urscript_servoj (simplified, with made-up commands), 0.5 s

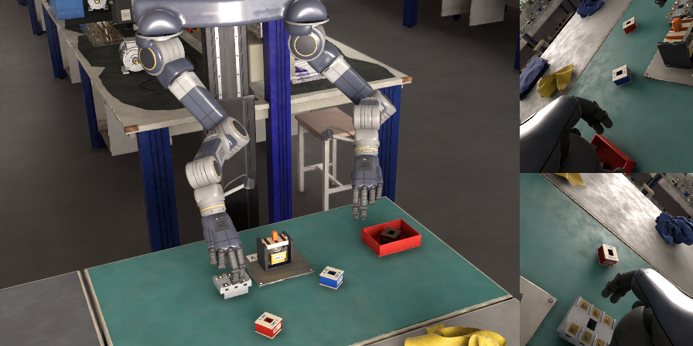R joints -39 47 63 71 -22 -63 -32, 624 -132 63, 0 0 -100, 99 17 0, 68, tips 15 5 124, 24 88 126, 6 88 125, -10 41 66, -22 39 59. L joints 70 44 -83 103 42 -67 4, 494 232 101, 0 1 -100, -94 34 0, 54, tips 15 -12 124, 24 -81 125, 6 -81 125, -10 -40 66, -21 -39 60. Torso joints 620. Base. Camera 1966 -331 975, -88 18 -44, 22 98 -3
right: servoj([-0.6832, 0.8238, 1.1018, 1.2314, -0.3879, -1.0939, -0.5617])
right: rq_move(76)
right: set_thumb([0.015, 0.005, 0.124])
right: set_index([0.024, 0.088, 0.126])
right: set_middle([0.006, 0.088, 0.125])
right: set_ring([-0.010, 0.041, 0.066])
right: set_little([-0.022, 0.039, 0.059])
left: servoj([1.2252, 0.7695, -1.4506, 1.7924, 0.7390, -1.1665, 0.0717])
left: rq_move(112)
left: set_thumb([0.015, -0.012, 0.124])
left: set_index([0.024, -0.081, 0.125])
left: set_middle([0.006, -0.081, 0.125])
left: set_ring([-0.010, -0.040, 0.066])
left: set_little([-0.021, -0.039, 0.060])
set_torso([0.620])
set_base([0.000, 0.000, 0.0000])

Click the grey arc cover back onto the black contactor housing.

right: servoj([-0.6826, 0.7991, 1.1325, 1.1783, -0.3685, -1.0243, -0.5836])
right: rq_move(94)
right: set_thumb([0.015, 0.012, 0.124])
right: set_index([0.024, 0.085, 0.126])
right: set_middle([0.006, 0.086, 0.125])
right: set_ring([-0.010, 0.041, 0.065])
right: set_little([-0.021, 0.039, 0.059])
left: servoj([1.2234, 0.7717, -1.4485, 1.7930, 0.7406, -1.1684, 0.0728])
left: set_little([-0.021, -0.039, 0.059])
set_torso([0.619])
